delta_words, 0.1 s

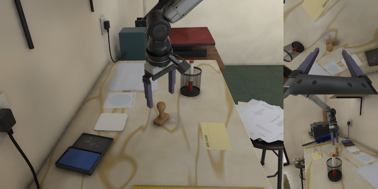R 40 359 610, 3 97 24, -78 17 -60, 80. Camera 467, -3 50 87, 100 6 0

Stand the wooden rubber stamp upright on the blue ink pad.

R near 2 tipaway 3 cw 9 tipleft 2
